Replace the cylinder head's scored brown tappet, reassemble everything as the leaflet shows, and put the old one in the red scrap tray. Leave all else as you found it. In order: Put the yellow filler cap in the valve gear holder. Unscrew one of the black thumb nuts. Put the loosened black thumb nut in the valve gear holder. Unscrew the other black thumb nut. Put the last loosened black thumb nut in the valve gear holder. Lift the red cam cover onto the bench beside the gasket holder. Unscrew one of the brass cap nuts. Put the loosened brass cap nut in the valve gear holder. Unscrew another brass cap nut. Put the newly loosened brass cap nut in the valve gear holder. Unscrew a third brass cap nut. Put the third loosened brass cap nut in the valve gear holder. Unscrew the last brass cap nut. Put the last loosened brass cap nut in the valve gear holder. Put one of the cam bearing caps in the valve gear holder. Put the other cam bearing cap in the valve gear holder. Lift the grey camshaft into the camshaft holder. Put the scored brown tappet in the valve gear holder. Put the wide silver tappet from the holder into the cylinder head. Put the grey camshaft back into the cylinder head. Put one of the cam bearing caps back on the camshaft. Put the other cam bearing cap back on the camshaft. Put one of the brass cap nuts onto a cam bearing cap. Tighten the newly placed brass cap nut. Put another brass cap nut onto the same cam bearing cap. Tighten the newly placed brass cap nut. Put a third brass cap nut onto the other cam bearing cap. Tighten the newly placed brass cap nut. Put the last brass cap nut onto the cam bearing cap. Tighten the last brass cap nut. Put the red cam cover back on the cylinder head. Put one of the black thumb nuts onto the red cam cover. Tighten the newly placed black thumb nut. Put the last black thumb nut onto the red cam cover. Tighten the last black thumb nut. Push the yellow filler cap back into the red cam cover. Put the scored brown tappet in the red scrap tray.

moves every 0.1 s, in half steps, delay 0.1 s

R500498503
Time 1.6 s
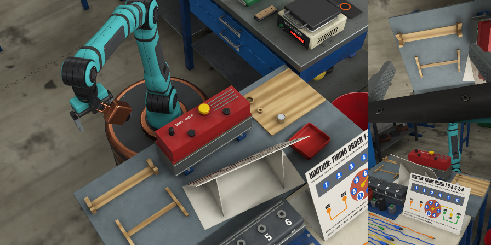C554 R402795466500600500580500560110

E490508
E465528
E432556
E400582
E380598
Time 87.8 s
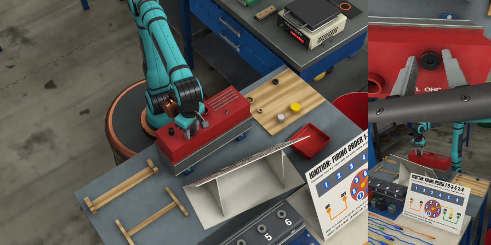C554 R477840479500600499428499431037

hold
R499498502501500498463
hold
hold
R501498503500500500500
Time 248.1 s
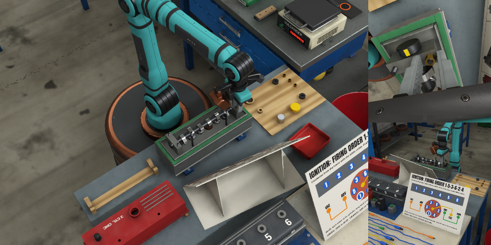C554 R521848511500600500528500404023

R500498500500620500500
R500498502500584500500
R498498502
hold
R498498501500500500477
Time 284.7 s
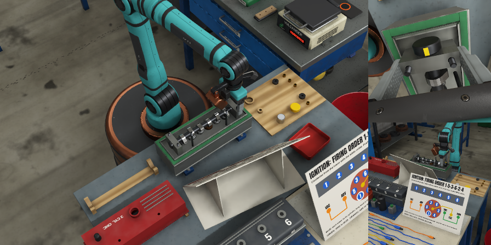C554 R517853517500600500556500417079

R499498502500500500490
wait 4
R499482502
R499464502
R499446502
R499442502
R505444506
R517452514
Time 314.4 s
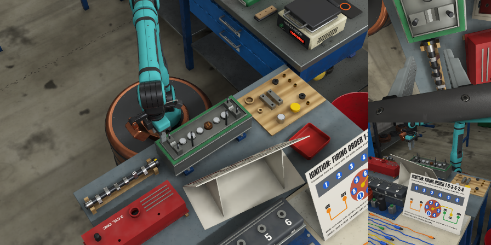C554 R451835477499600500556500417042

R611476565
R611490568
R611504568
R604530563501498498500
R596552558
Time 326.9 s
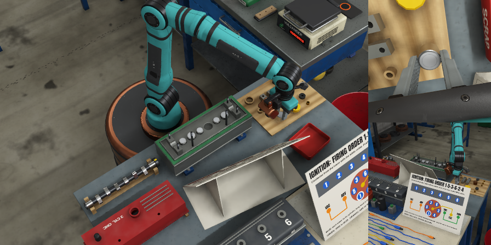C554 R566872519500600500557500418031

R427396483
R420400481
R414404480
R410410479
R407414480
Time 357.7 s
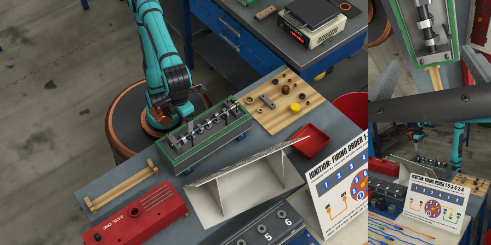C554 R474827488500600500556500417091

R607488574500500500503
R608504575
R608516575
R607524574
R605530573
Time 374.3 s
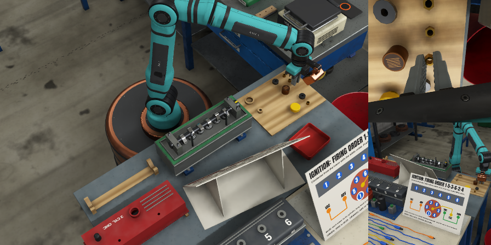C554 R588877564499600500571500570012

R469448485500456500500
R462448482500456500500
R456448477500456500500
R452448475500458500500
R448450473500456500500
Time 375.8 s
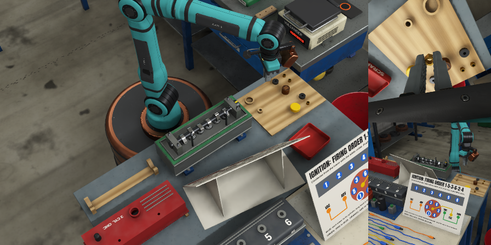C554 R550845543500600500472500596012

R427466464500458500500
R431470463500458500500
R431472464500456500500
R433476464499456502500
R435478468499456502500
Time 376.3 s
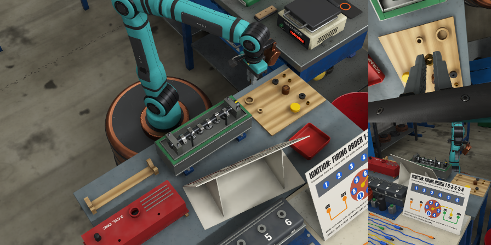C554 R536839535501600501443500582012

R438482469499458502500
R441486471500456500500
R446490472500456500500
R451496474499456501500
R455500477498456501500
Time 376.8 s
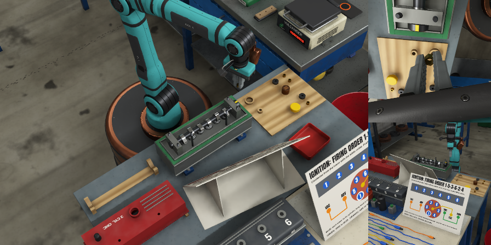C554 R523836528501600501418500558012

R458504480498456501500
R463506484500458500500
R470512488500458500500
R479516489500458500500
R485522492498460501500
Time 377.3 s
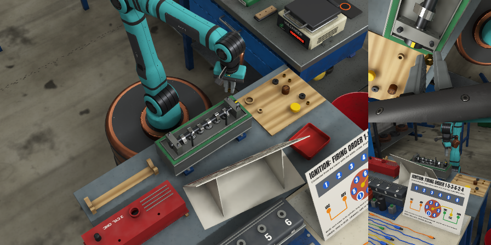C554 R514838524500600500403500524012

R491526496498468500500
R494526501500480500500
R496516502500490500500
hold
hold
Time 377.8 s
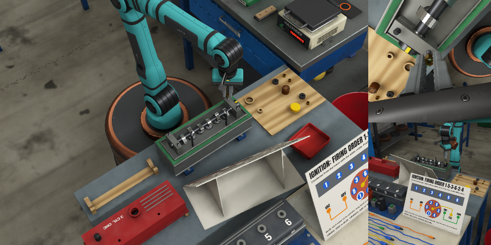C554 R513843523500600500400500508012

hold
hold
hold
R500498502
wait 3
R500500502
R500504502
R500506502
R498508500
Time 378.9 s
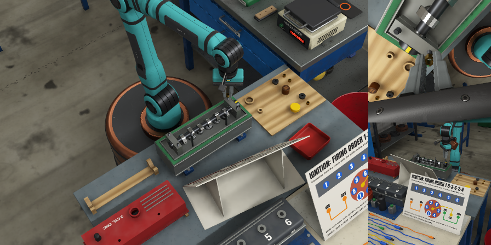C554 R513844523500600500400500508012

R498508500
R498510502
R500510502
R500510502
R498510500
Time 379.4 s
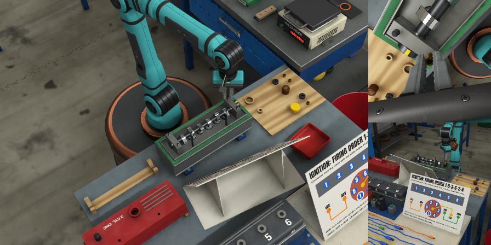C554 R513846523500600500400500508012

hold
R498502502
hold
hold
R500500502500544500500
R500500502500590500500
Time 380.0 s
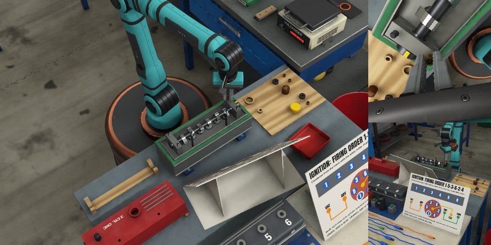C554 R513847523500600500400500508012

R498500502500622500500
R498500501500628500500
R498500501500630500500
R498500501500630500500
R499500502498630499500
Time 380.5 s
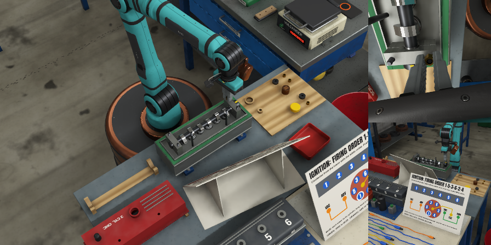C554 R513847523500600500440500580012

R499500502498630499500
R500500502500630500500
R500500500500628500500
R500500500500628500500
R500500500498628501500
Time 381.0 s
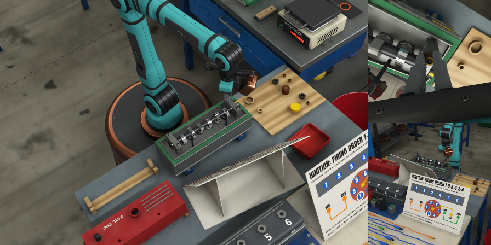C554 R513847523500600500537500593012

R500500500498630501500
R500500500499630499500
R500500500498630499500
R500500500498630499500
R500500500500628500500
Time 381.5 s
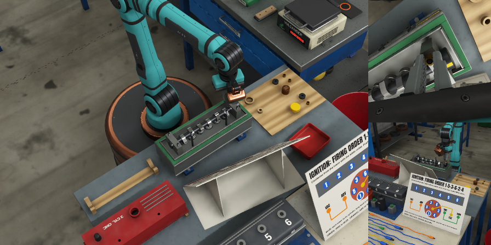C554 R513847523500600500600500506012

R500500500500628500500
R498500500500628500500
R498500501500630500500
R498500501500630500500
R499500502500630500500
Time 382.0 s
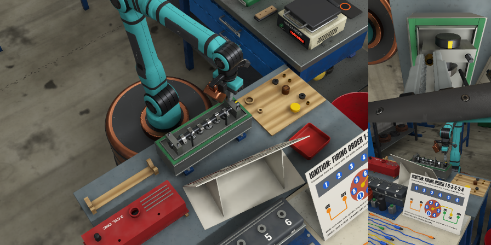C554 R513847523501600500558500418012

R499500502500628500500
R499500502500622500500
R498500500500584500500
hold
R498500500
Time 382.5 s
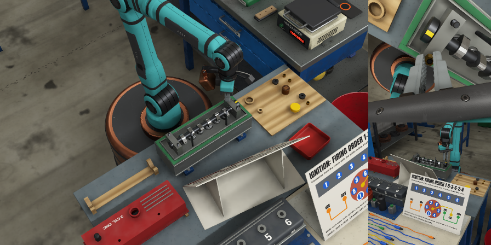C554 R513847523500600500478500402012

hold
R498500501500500500500
R498498501
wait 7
R498498501500500500515
R498498501500500500511
hold
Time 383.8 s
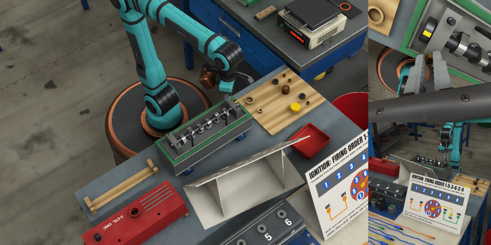C554 R513847523500600500473500404013

R499498502
hold
R499498502500472500500
R499500502500428500500
R500500500500392500500
R500498500500376500500
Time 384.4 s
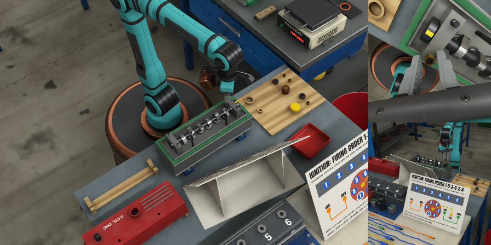C554 R513847523500600500491500400023

R500498502500374500500
R498498501500374500500
R499498502498374499500
R499498502498374499500
R498498501499372498500
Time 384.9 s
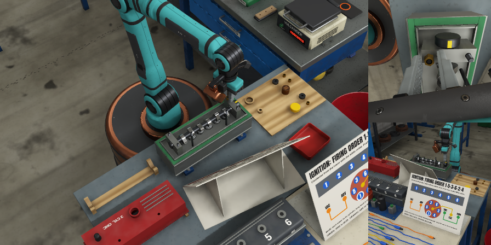C554 R513848523500600500578500437023

R498498501500372500500
R498498501500374500500
R498498502500374500500
R498498502500374500500
R499498502498372499500
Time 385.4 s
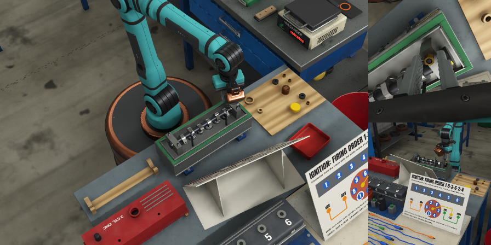C554 R513848523500600500595500533023

R499498502498374499500
R499498501500374500500
R498496501500374500500
R498498501502372499500
R499498502502372500500
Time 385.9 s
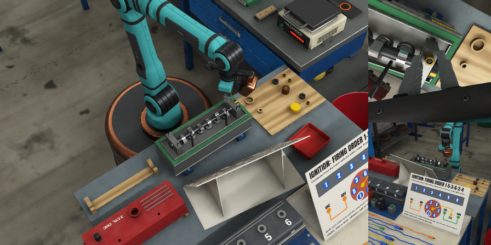C554 R513848523500600500523501597023

R498498502500372500500
R500498502500374500500
R497498501500374500500
R497498501500374500500
R499498501500374500500
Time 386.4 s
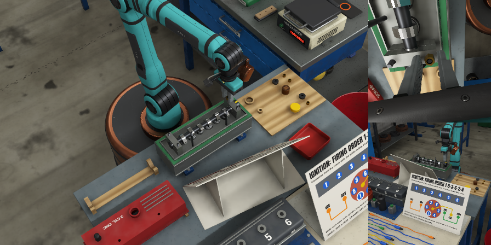C554 R513848523500600500430500571023

R498496501500374500500
R499498503500374500500
R498498500500400500500
R500498502500444500500
hold
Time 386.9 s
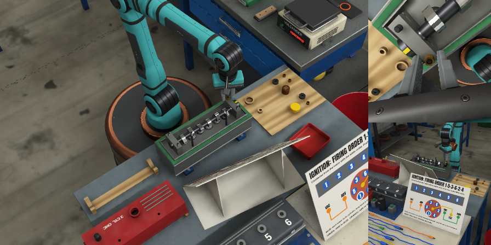C554 R513847523500600500402500478023

R500498502500496502477
hold
hold
hold
R499498502500502500500
R499498502500530500500
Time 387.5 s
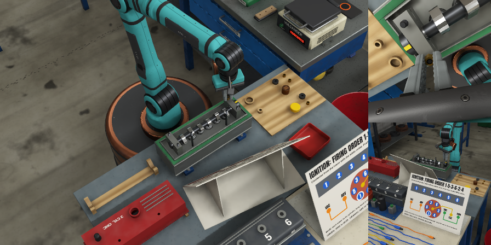C554 R513847523500600500403500474012

R499498502500572500500
R500498502500608500500
R500498502500622500500
R498498500500626500500
R498498501499626498500
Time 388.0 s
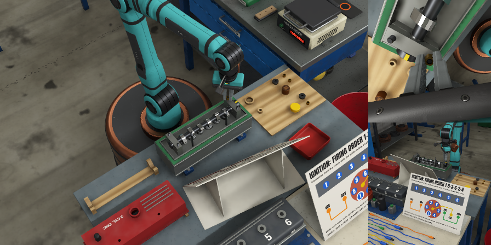C554 R513847523500600500405500530012

R498498501499626498500
R498498501500626500500
R499498502500628500500
R499498502498628499500
R499498502498626499500
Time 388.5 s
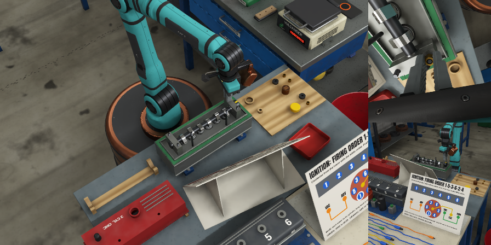C554 R513847523500600500485500599012

R500498500500626500500
R500498500500626500500
R500498500500628500500
R500498500498628501500
R500498500499626501500
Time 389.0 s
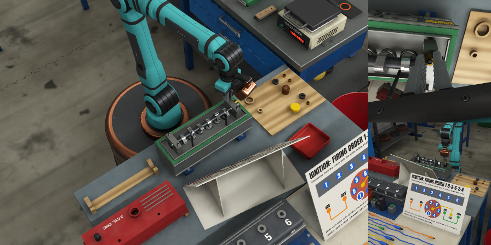C554 R513848523500600501568500573012

R500498500500626500500
R500498500498626499500
R500498500498628500500
R498498500500628500500
R498498500500626500500
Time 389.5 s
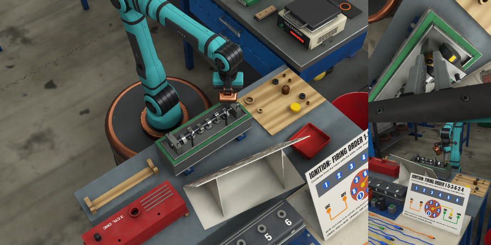C554 R513848523500600500598500482012

R498498501500626500500
R498498501500626500500
R499498501500628500500
R499498502500628500500
R499498502500626500500
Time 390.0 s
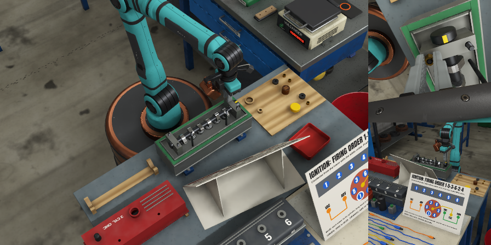C554 R513848523501600500537500407012

R498498500500598500500
R498498500500556500500
hold
hold
hold
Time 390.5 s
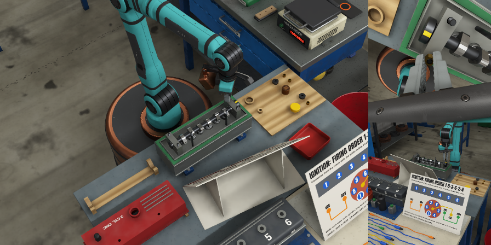C554 R513848523500600500473500404012

R498498501500498500515
R498498501500498500511
hold
hold
R499498502500490500500
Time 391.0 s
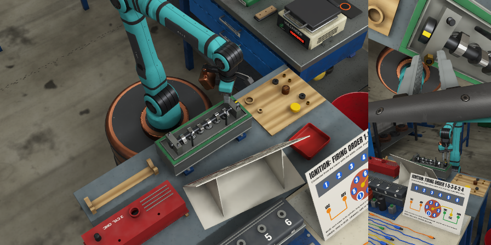C554 R513848523500600500474500404023

R499498502500452500500
R500498502500410500500
R500498502500382500500
R500498502500374500500
R498498502500372500500
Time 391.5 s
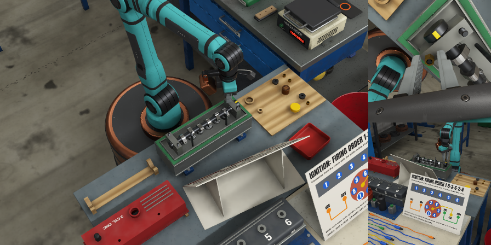C554 R513848523500600500519500402023

R497498501498374499500
R497498501498374499500
R499498501499374499500
R498498501500372500500
R499498503500372500500
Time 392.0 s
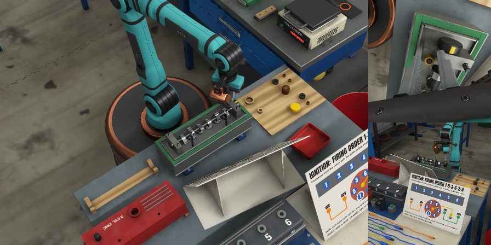C554 R513848523500600500596500473023

R498498502500372500500
R498498502500374500500
R498498500498374500500
R500498500498374499500
R499498502500374500500
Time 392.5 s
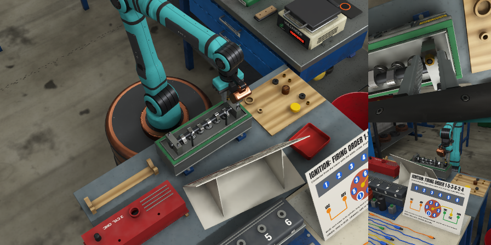C554 R513848523500600500580500559023

R499498501500374500500
R498498501502372499500
R498498501502372499500
R498498502500374500500
R500498502500374500500
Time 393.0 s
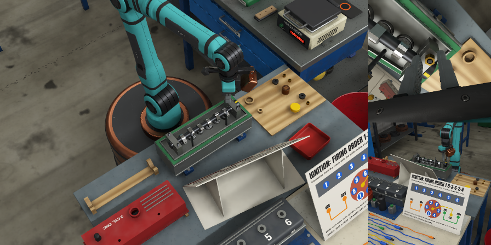C554 R513848523500600500483500598023

R499498502500374500500
R499498502500374500500
R499498502500374500500
R498498501500372500500
R498498501500372500500
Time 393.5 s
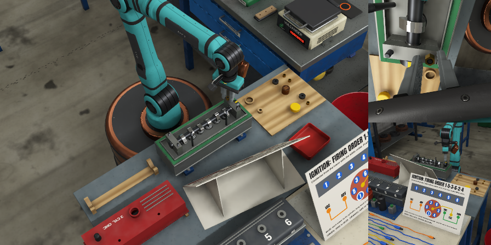C554 R513848523500600500412500548023

R498498501500384500500
R498498502500422500500
hold
hold
R499498502499500502477
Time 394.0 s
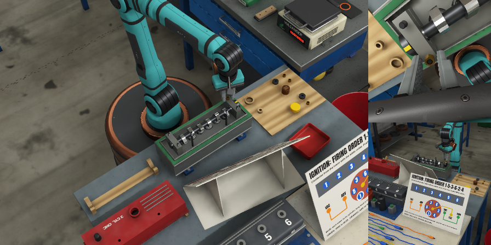C554 R513848523500600500403500475023

hold
R498498501500500500500
hold
R500498500500510500500
R500498500500550500500
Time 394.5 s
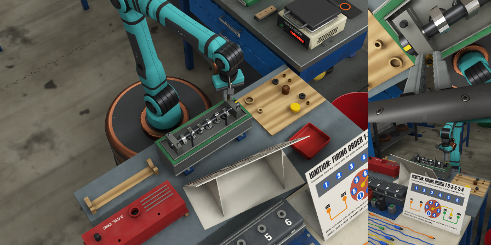C554 R513848523500600500403500475012

R500498500500592500500
R500498500500618500500
R500498500500626500500
R498498500500628498500
R498498501499628498500
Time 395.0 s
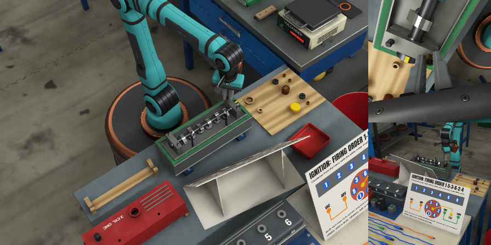C554 R513848523500600500412499548012

R498498501499628498500
R499498501500626500500
R499498502500626500500
R499498502500626500500
R500498500500628500500
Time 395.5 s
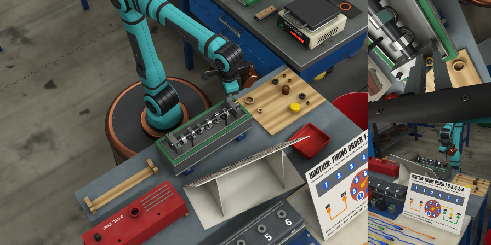C554 R513848523500600500484500599012

R498498500500628500500
R498498500500628500500
R498498501498626501500
R498498501498626501500
R499498502500626500500
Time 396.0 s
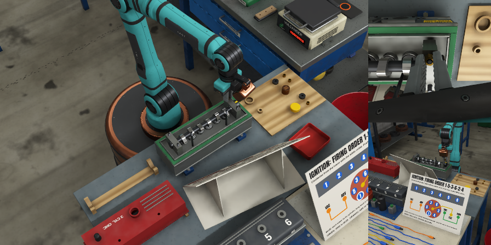C554 R513848523500600500575500566012

R499498502500626500500
R499498502500626500500
R500498500500628500500
R498498500500628500500
R498498501500628500500
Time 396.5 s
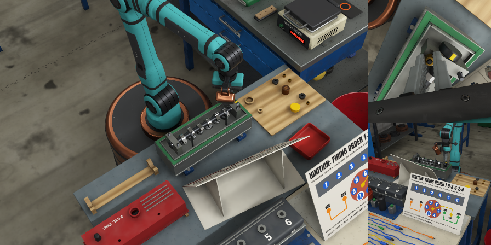C554 R513848523500600500596500472012

R498498501500626500500
R498498501500626500500
R499498502500626500500
R499498502500628500500
R499498502500618500500
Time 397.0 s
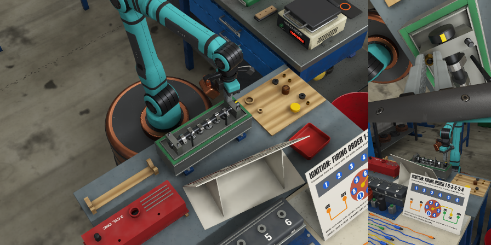C554 R513848523500600500528500404012

R500498500500578500500
hold
R498498500500508500500
hold
hold
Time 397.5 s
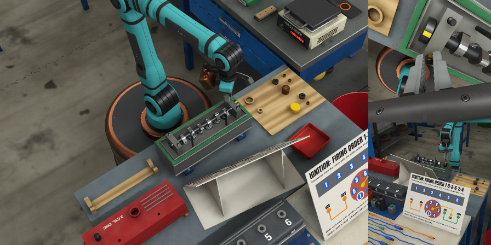C554 R513848523500600500473500404012

R498498501500500500514
R498498501500500500511
hold
hold
R501498502500490500500
R501498502500450500500
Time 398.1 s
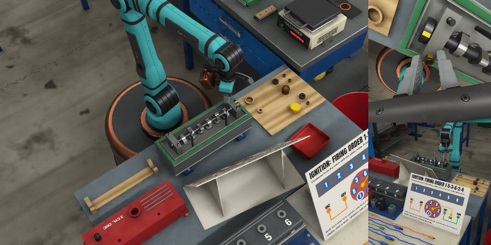C554 R513848523500600500474500404023

R499498502500408500500
R498498502500382500500
R498498502500374500500
R500498502500374500500
R499498502500374500500
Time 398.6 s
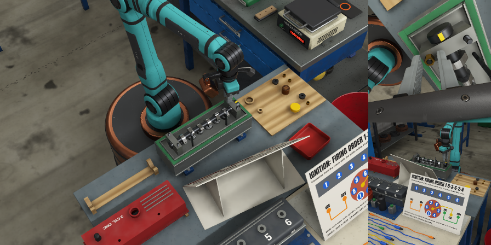C554 R513848523500600500538500408023

R499498502500374500500
R499498501500372500500
R498498501500372500500
R498498501499374498500
R498498500500374498500
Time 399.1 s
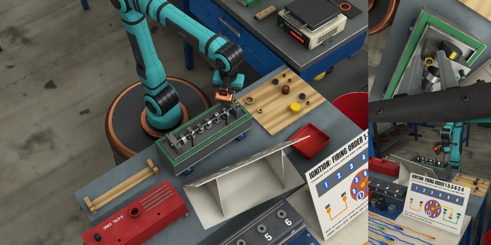C554 R513848523499600500600501493023

R498498502500374498500
R498498501500372500500
R499498502500374500500
R499498502500374500500
R499498501500374500500
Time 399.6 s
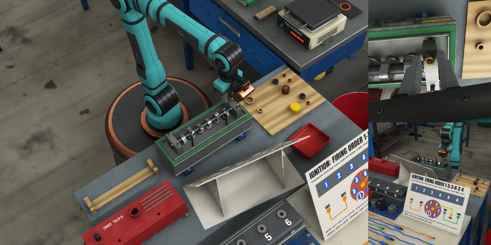C554 R513848523500600500559500580023

R498498501500372500500
R498498501500372500500
R498498502500372500500
R498498502500374500500
R499498502500374500500
